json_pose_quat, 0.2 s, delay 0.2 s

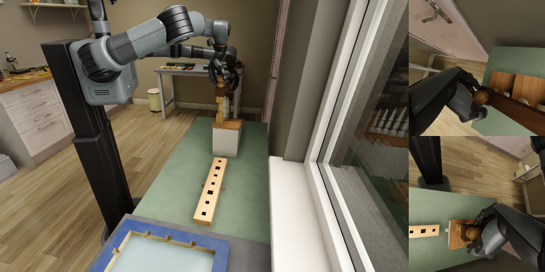R 545 51 434, 32 -34 -88, -48 74 -46, 46, tips 17 16 124, 26 78 124, 6 78 125, -13 40 67. L 668 393 285, -42 -20 -88, -73 -50 46, 45, tips 17 -16 124, 26 -77 125, 6 -77 124, -13 -40 66. Base. Camera 391 -958 703, 6 86 -50, 100 -8 -2
{"right": {"position": [0.545, 0.051, 0.434], "rotation": [0.105, -0.285, 0.928, -0.216], "gripper": 0.046, "thumb": [0.017, 0.016, 0.124], "index": [0.026, 0.078, 0.124], "middle": [0.006, 0.078, 0.125], "ring": [-0.013, 0.040, 0.067]}, "left": {"position": [0.668, 0.393, 0.285], "rotation": [0.194, 0.854, -0.461, -0.144], "gripper": 0.045, "thumb": [0.017, -0.016, 0.124], "index": [0.026, -0.077, 0.125], "middle": [0.006, -0.077, 0.124], "ring": [-0.013, -0.040, 0.066]}, "base": [0.000, 0.000, 0.000]}

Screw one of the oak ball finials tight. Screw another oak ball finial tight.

{"right": {"position": [0.546, 0.049, 0.433], "rotation": [0.191, -0.668, 0.704, -0.146], "thumb": [0.016, 0.015, 0.124], "index": [0.027, 0.078, 0.124]}, "left": {"position": [0.667, 0.395, 0.284], "rotation": [0.239, 0.970, -0.029, -0.041], "ring": [-0.013, -0.041, 0.065]}}
